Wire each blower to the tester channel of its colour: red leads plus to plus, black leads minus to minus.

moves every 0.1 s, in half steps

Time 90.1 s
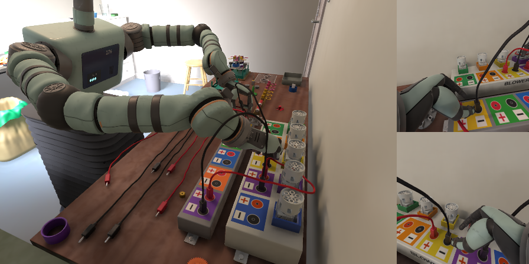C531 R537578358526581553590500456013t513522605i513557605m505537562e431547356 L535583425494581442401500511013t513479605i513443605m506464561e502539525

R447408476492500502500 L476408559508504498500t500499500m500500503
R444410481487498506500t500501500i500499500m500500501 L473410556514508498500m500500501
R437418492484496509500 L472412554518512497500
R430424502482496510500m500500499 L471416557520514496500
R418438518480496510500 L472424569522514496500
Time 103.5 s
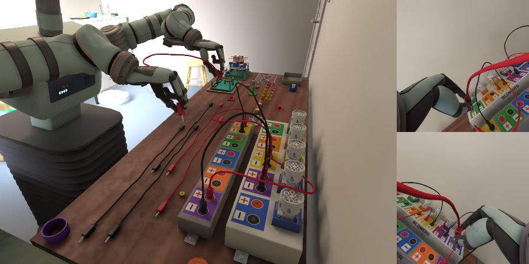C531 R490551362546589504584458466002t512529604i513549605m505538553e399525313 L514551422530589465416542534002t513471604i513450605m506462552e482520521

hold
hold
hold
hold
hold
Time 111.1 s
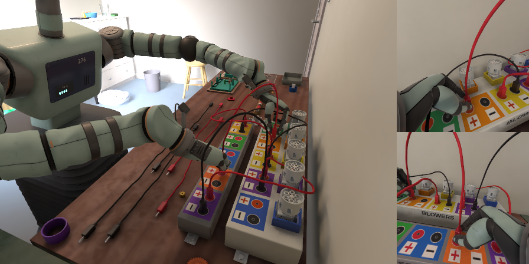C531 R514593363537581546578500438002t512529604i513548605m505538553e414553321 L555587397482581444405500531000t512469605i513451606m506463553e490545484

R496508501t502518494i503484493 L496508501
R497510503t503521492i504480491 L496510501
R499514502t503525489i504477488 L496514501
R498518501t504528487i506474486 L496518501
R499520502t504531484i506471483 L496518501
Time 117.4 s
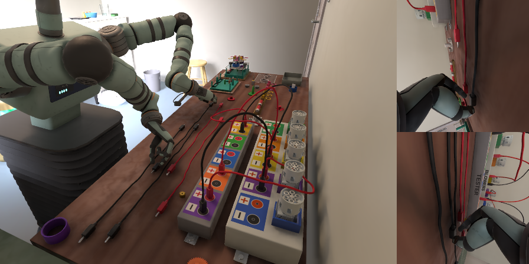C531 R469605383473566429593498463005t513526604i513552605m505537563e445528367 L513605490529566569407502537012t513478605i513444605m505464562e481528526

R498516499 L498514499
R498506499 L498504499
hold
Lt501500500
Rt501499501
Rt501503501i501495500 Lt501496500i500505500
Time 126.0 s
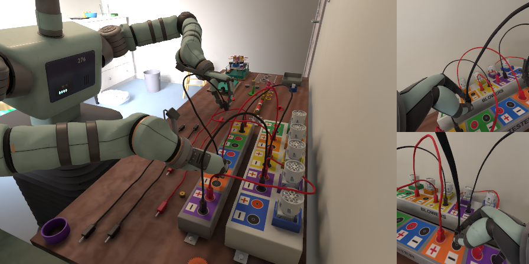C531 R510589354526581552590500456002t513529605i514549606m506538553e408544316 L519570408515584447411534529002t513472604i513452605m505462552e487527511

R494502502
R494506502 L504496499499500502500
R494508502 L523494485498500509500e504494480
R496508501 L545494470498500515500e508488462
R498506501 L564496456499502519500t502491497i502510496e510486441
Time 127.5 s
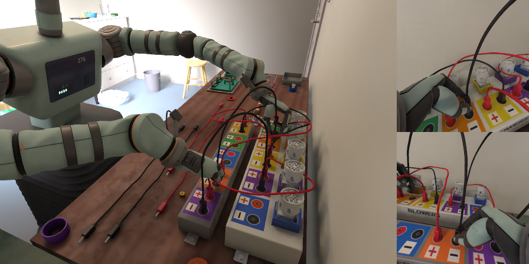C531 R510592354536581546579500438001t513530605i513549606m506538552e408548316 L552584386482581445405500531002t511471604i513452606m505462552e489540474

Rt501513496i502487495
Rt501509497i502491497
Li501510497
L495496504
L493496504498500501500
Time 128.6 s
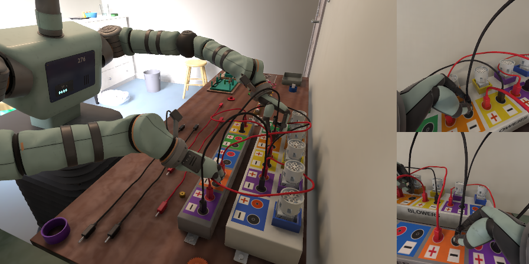C531 R510592354536581546579500438002t513529605i514549606m506538553e408548316 L551584386481581444405500531002t512472605i513452606m505462552e489539475

L497504505
L495506506
L495506504
L497506503
L497504505
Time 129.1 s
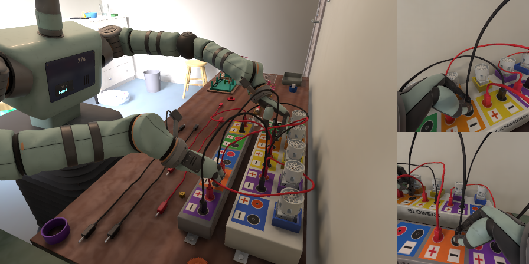C531 R510592354536581546579500438002t513529605i514549606m506538553e408548316 L552586386482581444405500531002t512472605i513452606m505462552e489541475

L495502506
Lt501488497i502512496
Lt501487496i502514495
Lt502485495i503516494
Lt502483494i503518493
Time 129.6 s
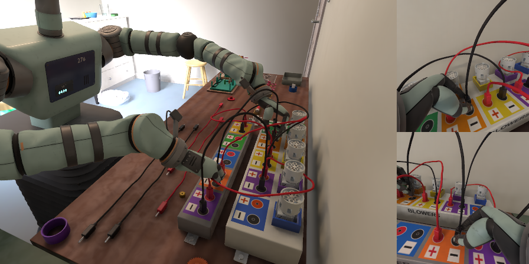C531 R509592354536581546579500438002t513529605i514549606m506538553e408548316 L551586387482581444405500531002t512472605i513452606m505462552e489541475

Lt502481493i503519492
Lt502480493i501520491
hold
hold
hold
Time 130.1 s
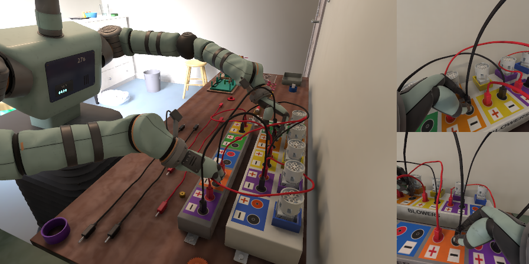C531 R509592354536581546579500438002t513529605i514549606m506538553e408548316 L551587387481581444405500531001t511471605i515453606m505462552e489541475

hold
hold
hold
hold
R499500502t501511496i501488496 L497502503t504476490i503524488m500500501
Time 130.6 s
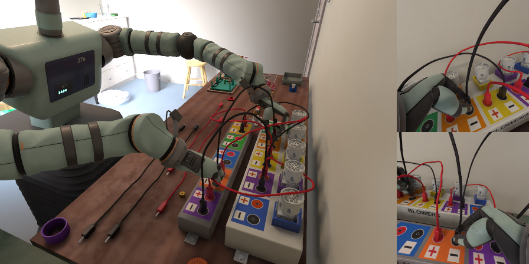C531 R509592354536581546579500438002t513529605i514549606m506538553e408548316 L551587387481581444405500531001t511471605i514453606m505462552e489541475

R499502502t502517494i503483493m500500501 L497504503t506466482i506533479
R499508502t502518493i503482492e505502503 L497508503t507464480i507535477
R499512502t503521491i503478490 L496514501i507535476
R499514502t503524489i499476488 L496514501t507464480
R499516502t504527487i500473485m500500499 L497518503
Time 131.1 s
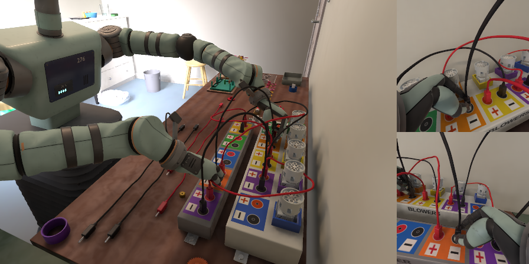C531 R509594354536581546579500438000t512530604i515549606m506538553e408548317 L551588387482581444405500531000t510470604i514453606m505462553e489542475

R501520502t505530484i504470482 L496522501
R501522502500500500500t505532482i506467479 L496524501
Rt505534481i506465478
L496518501
hold
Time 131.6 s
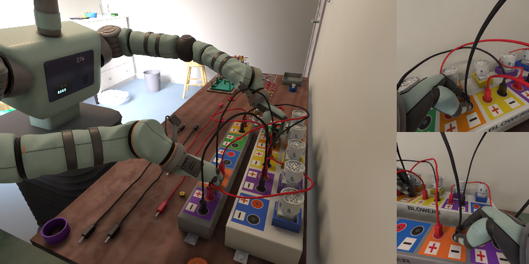C531 R509595354537581546579499438000t513531604i514549606m506538552e408550317 L551589387482580443405501531000t510470604i514452606m505462553e489544474

hold
hold
hold
R498506501t504529484i505469482 L496506501t507465481i507536477m500500499
R498500501t501513495i501486494 L496500501t506472486i506530482m500500501
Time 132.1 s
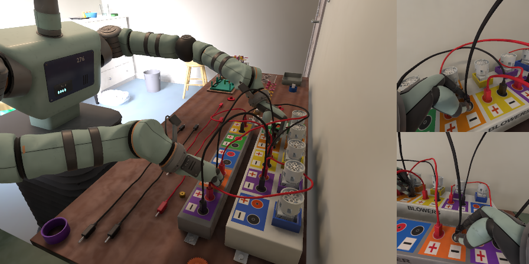C531 R509595354537581546579499438000t513531604i514549606m506538552e408549317 L551589387482580443405501531000t510469604i514452606m505462553e489544475

R498498501t500499500i500501500 L497496503t504489496i502512494m500502503
R496494499t500499500 L495492506t502504500i499495499m500501508
R487478491t501499500i501502500 L489474520t502508500i498492499m500501505
R478458483t500499500i500502500 L481450533501500498500t502509500i498492499m500500504
R467438481497500497500t500496500i500504500m500500501 L456442540510500491500t501506500i499495499m500500504e503424551
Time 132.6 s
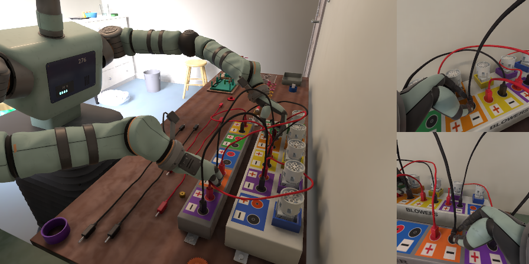C531 R507591351536581546579500438004t513528604i514552606m506538552e405546315 L550585390482581445405500531009t512476604i513444605m505464560e490538481

R458430479494500493500t500494500i499505500m500499505 L434448538518500482500t500502500m500499504e495406545
R461436482484500496500m500499507 L426464532520498475500i500500501m500499504e489420534
R469448486474498504500 L428478524516498470500i500502501m500499501
R472454491471498507500m500500502 L430484519514498469500m500500499
R474454495468498505500m500500502 L430484519513496467500
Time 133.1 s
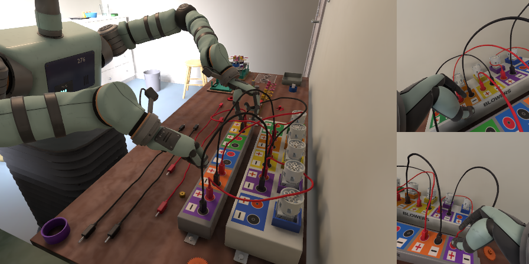C531 R498575346537587532579488440011t513523604i513557606m506537559e397535311 L532576398504590457407519531012t513478604i513443606m505463563e488519493

R470450496468500505500 L430478519513494467500
R468450497469500507500 L430472517513494467500
R466452498471500509500m500500502e502460508 L432468518513492465500e492478488
R468452497472502512500e502460508 L437462521513490467500e492470481
R466452498474502516500e506478507 L436450523517490472500e485458477
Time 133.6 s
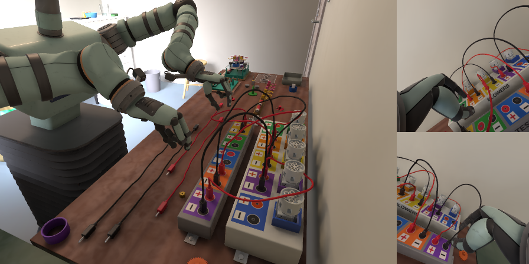C531 R489563344530595505580478445011t513523604i513557606m506536561e395525312 L516568404536588469415544528012t513478604i513444606m505463562e486512494

R465458500474500516500e507472508 L438440529523488479500
R462466499472502517500 L447426541527484486500
R458480500472502517500 L462428555530482489500
R472508504474502518500 L486454573531484493500
R487538506477502519500 L509488585532484497500
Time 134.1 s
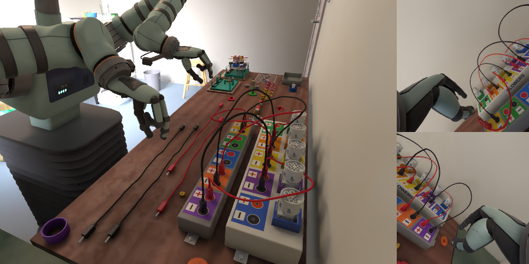C531 R480556343517597482583476449011t513523604i513557606m506537562e397518314 L505553416550586492418550528012t513478604i513444606m505463562e479497495

R498552509477500521500 L527512584532486503500
R502552508477500521500 L534526573534488509500e498504528
R500552508477500521500 L534536567535488513500
R498552507477500521500 L533540561535488513500
R498550507477500521500 L529550556535490513500
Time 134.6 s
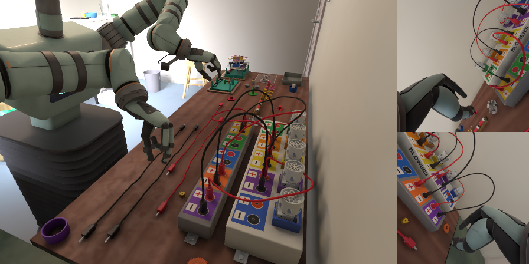C531 R479572344495591459587484454011t513523604i513557606m506537562e409522319 L513561439543586527411534532012t513478604i513444606m505463562e478499503

R500550506477498521500 L525558549535492513500
R500552506477498521500 L523568541535494513500
R500554506477498521500 L518574532535496513500
R498554507479498521500 L514578525534498511500
R498552507479498521500 L510580520532498509500
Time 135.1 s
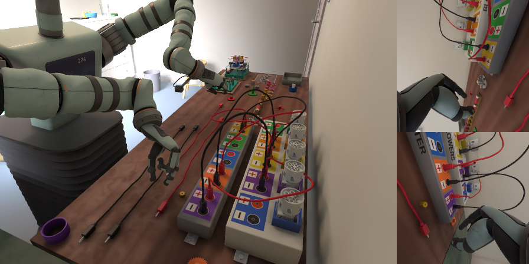C531 R479587345479578441590493458011t513523604i513557606m506537562e421528326 L519580450531576557407512535012t513478604i513444606m505463562e484507497

R498552507477496519500 L506584513529498506500
R497552505480496516500 L502582508526500503500
R497548503488498510500 L499568504515500502500
R497538503 L499552502
R497520503 L496526501
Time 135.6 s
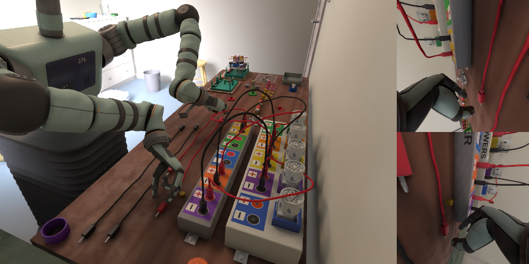C531 R479601345471565430592498460011t513523604i513557606m506537562e429536333 L521600453528565570406502535012t513478604i513444606m505463562e488520485

L496506501
hold
hold
hold
hold
L500496500
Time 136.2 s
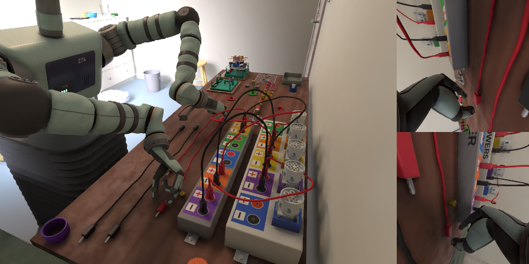C531 R478602345471566430592498460011t513523604i513557606m506537562e429537333 L520601453528566570406502535012t513478604i513444606m505463562e488520485

L502496499
hold
hold
hold
R499512502 L498514501
R499526504500502500500 L499528502
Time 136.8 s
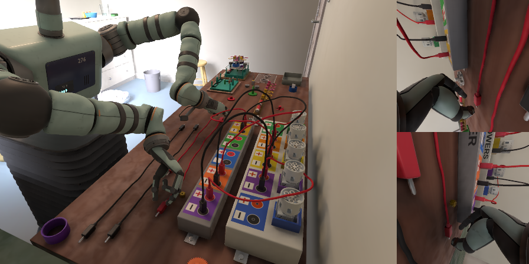C531 R478603345471566430592498460011t513523604i513557606m506537562e429538333 L521603453528566570406502535012t513478604i513444606m505463562e489522485

R499528504 L499528502
R499518502 L498518501
R498506501 L496508501
R496500501
hold
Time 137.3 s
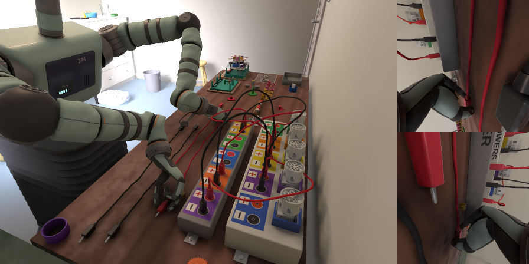C531 R479607346471566431591498459011t512523604i513557606m506537562e430541334 L521607453528566570406502535011t512478604i513444606m505463562e489525484

Lt501500501
Rt501502500i500495499 Lt501499501i500504500
Rt501504500i500493499 Lt501496501i501506500
R498496501i500494500 Lt501495500i501506500
Rt501504500i500496500 Lt501493500i501507500
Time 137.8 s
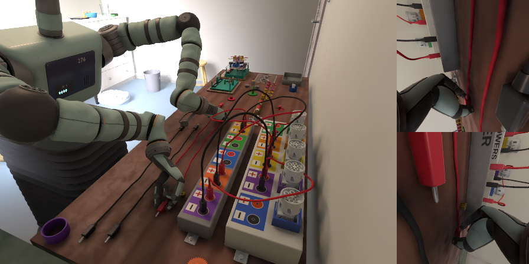C531 R479607346471566431591498459006t512526604i513551605m506537562e430541334 L521607453528566570406502535006t512475605i513448606m505463562e489525484

Rt501504500i501496500 Lt501493500i501507500
Ri501495500 Lt501494499i501508499
Rt501500500i500497500 L499498502t501496499i501507498
Rt501505499i501494498 Lt501490496i502512495m500500499
Rt501511496i502489495m500500497 Lt502484494i503517493m500500497
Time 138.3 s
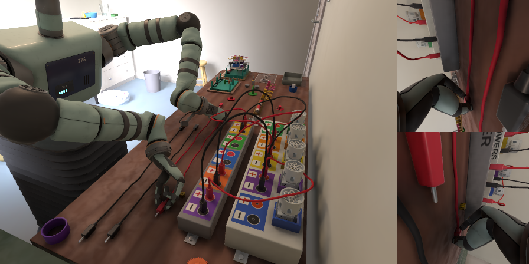C531 R479607346471566431591498459003t512527604i513548605m506537562e430541334 L521607453528566570406502535002t512471605i513451606m505463562e489525484

Rt501509497i501492497 Lt502482493i503519492
Ri501494498 Lm500500497
Rt501508498m500500497 L496500501500500500500m500500497
Ri501493498
Rt501507499m500500497 Li494513494m500500497
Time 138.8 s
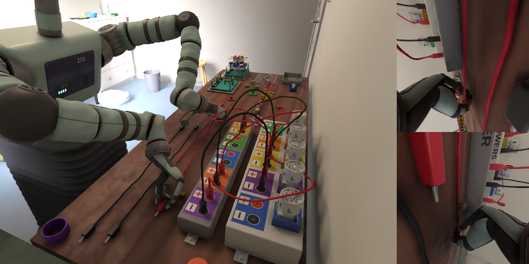C531 R478607346471566431591498459002t513528604i513548605m506537557e430541334 L522606453529565570406504535000t505468603i522458604m505463557e489524484

hold
R500492500t501509497i501491497m500500497 L495504506
R498486501t502511496i502490496 L499492504i501515493m500500498
Rt501509497i502491497m500500498 L499488502t509487497i502514494m500500498
Rt500507498i501493498m500501498 Lt507492498i502510496m500500498
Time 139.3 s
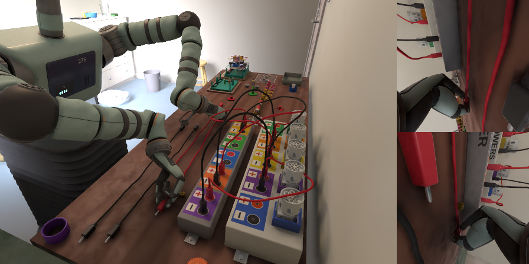C531 R479606346471566430591498460002t513528604i514548605m506537554e430540334 L521606453528566570406502535000t506471604i513454605m506463554e489524484

Rm500501499 Lt506492499i502509497m500499498
Rt501507498 Lt504491498m500499499
Li501508497
L498498501t501494498i500505498
R498496501 L498502501t500499500i500501500
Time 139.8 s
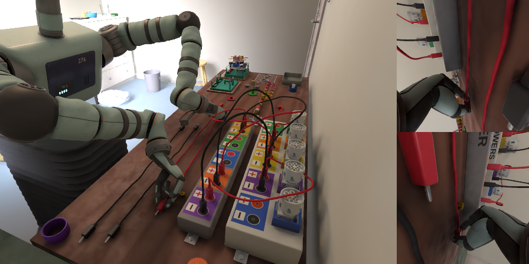C531 R479606346471566431591498459003t513528604i513548606m506538553e430540334 L521606453528566570406502535002t507472604i514453606m506462553e489524484

L496504501t500501500i500499500
L498502501t500502500i500499500
Lt501502500i500499500
Lt501503500i500498500
L496492501t502506500i499492500m500500502
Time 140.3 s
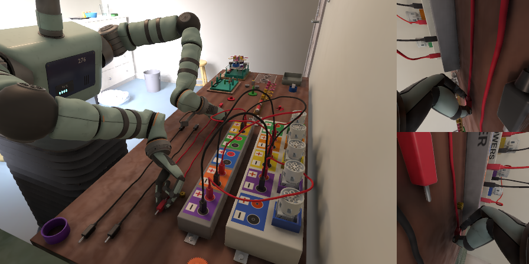C531 R479606346471566431591498459003t513528604i513548606m506538553e430540334 L521607453528566570406502535007t507476605i514450606m506462553e489525484

L496484501t503504500i499493499m500502504
L498476501t504501500m500501503
L498468501m500501506
L498470501t503499500
Lm500499503
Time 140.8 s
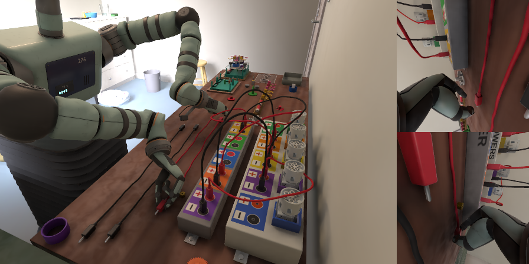C531 R479606346471566430591498459003t513528604i513548606m506538553e430540334 L521601453528566570406502535011t512478605i513444605m506464560e488521486

L498494501m500500502
Lm500500502
hold
L496504501500502500500
L494520502500508500500e503514495
L494530502500510500500
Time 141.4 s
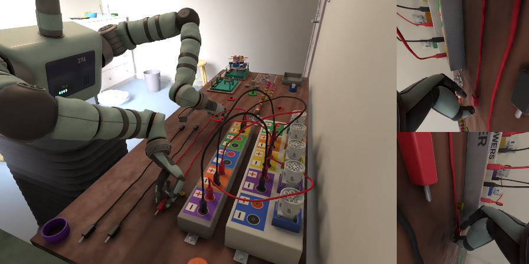C531 R479606346471566431591498459003t513528604i513548606m506538553e430540334 L521604453530566569408502539012t513478605i513444605m506464562e489522485

L494526502
L496516501
hold
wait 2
Lt501495500i500503500
hold
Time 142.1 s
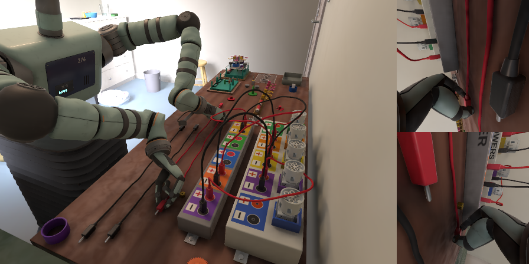C531 R479606346471566431591498459003t513528604i513548606m506538553e430540334 L520607453531566569408502540011t512477605i513444605m506464562e489524485

Lt501495500i500504500
Lt501495500i500504500
Lt501495500i500504500
Lt501495500i500504500
Lt501498500
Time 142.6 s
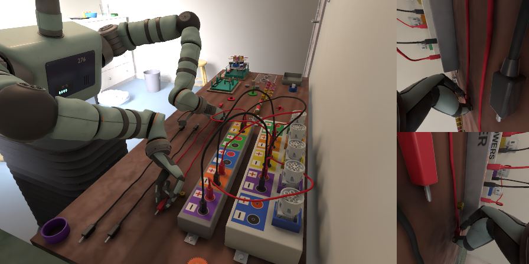C531 R479606346471566431591498459003t513528604i513548606m506538553e430540334 L520607453531566569408502540003t512471605i513449606m506464562e489524485

Lt502494498i501505498
Lt502488496i502510496m500500498
Lt502489496i502509497m500500497
Lt501493497i501506498
Lt501493498m500500497
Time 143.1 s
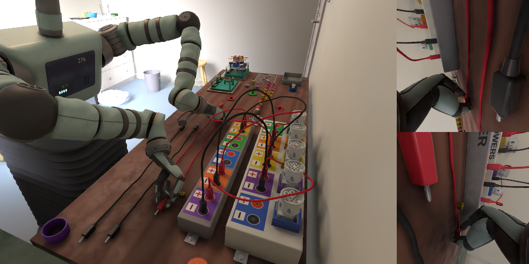C531 R479606346471566431591498459003t513528604i513548606m506538553e430540334 L520607453531566569408502540001t512470604i514450605m506464559e489524485

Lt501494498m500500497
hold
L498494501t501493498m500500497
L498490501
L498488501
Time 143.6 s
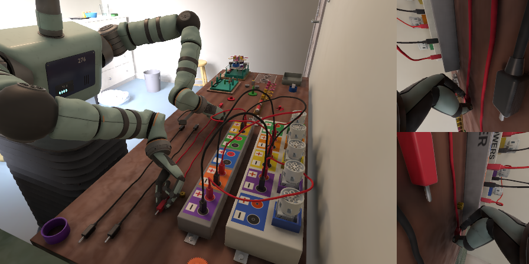C531 R479606346471566431591498459003t513528604i513548606m506538553e430540334 L520607453531566569408502540001t512471604i513450605m506463555e489524485

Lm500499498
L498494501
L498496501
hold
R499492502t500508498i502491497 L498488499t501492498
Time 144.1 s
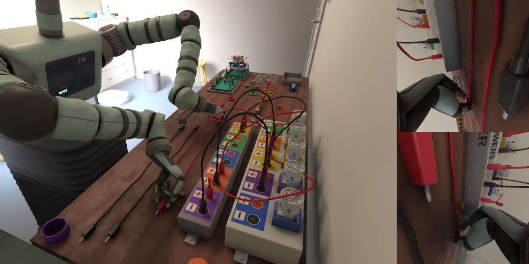C531 R479606346471566431591498459003t513528604i513548606m506538553e430540334 L520606453531566569408502540002t512471604i513450605m506462554e489523485

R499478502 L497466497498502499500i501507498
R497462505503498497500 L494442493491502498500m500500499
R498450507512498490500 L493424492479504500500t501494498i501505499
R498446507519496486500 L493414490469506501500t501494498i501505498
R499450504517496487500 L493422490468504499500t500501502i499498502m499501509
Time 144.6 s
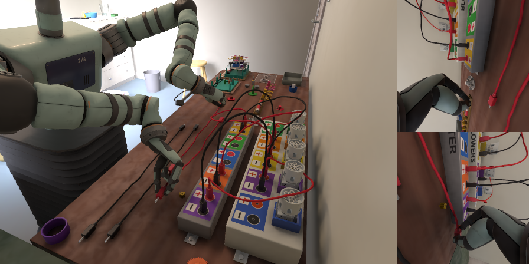C531 R479595347478574437592495461003t512528604i514548606m506538553e426534330 L519589450534577555410510542000t513464603i514455604m506462553e486513495

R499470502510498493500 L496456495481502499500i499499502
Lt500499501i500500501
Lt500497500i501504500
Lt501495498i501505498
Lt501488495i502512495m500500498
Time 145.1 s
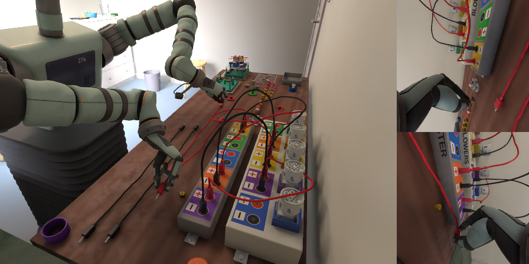C531 R479593347479576439592494462003t512528604i514548606m506538553e424532328 L520586450534579550410512542000t513464604i514455605m505463562e485511500

Lt501487495i502513495
Rt502508498 L499508502504500499500t501490496i501510496
L502528506513498500500t501500499i500501499m501500500
L502542508519498501500t501512500i499491500m500500502
L502546508521498500500t500515500i499487500
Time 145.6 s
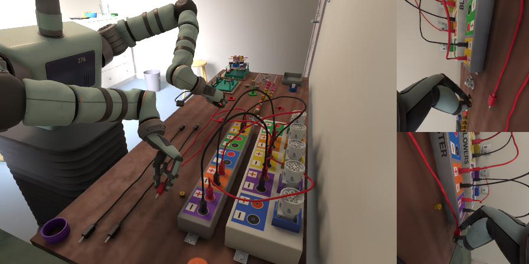C531 R479593347479576439592494462003t513528604i514548606m506538553e424532328 L520593451534574559410507542000t513468604i514452605m505464561e486514496

L500544508520498498500m500500502
L500544508518498499500
L500534506515500500500t500502500
L499514504
hold
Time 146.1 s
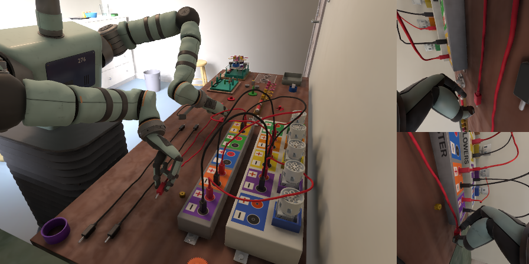C531 R479593347479576439592494462003t513528604i514548606m506538553e424532328 L521601453533566568409503542012t513478604i513443605m505463562e489521488

hold
hold
L498512501500498500500
L500528500
L499528498
L498518501
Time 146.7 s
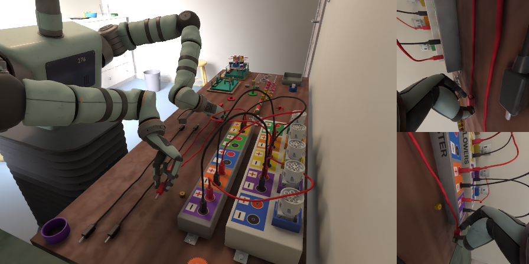C531 R479593347479576439592494462003t513528604i514548606m506538553e424532328 L521606453533566568409502541012t513478604i513443605m505463562e489524486

L496508501
L496500501
Lt501500501
Lt501496500i500504500
Lt502491498i501509498m500500497
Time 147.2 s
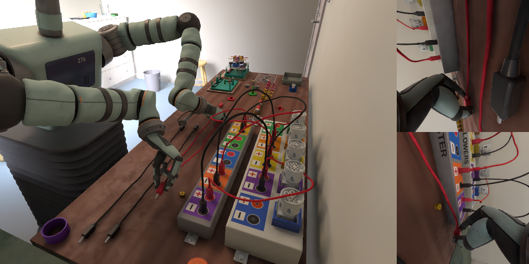C531 R479593347479576439592494462003t513528604i514548606m506538553e424532328 L521607453533566568409502541010t512476604i513445605m505463562e489525486

Rt503508498 Lt502485496i502514496
Lt502485495i502514495
Lt501494498i501506498m500500497
Lt501499500i500502500
Lm500500497
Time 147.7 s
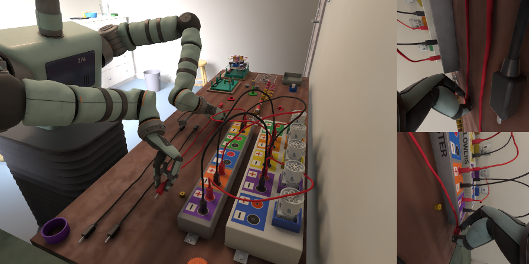C531 R479593347479576439592494462003t515528604i514548606m506538553e424532328 L521607453533566568409503541002t513471603i514449604m505463558e489525486

Lt501498500i500503500m500500497
Lt500496499i500504499
Lm500500498
Rt500508498 L498492501i501504499m500499498
L498486501t501496499
hold
